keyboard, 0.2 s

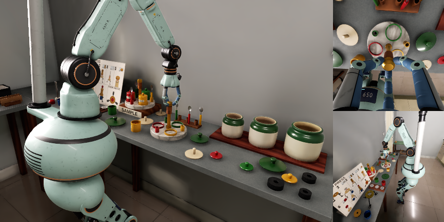R 24 394 1142, -1 100 0, 46 0 -89, 23, tips 0 -19 146, 17 10 146, -17 10 146. Base. Camera 1322, 1 36 93, 100 -2 0

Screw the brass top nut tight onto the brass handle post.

> e25 x15
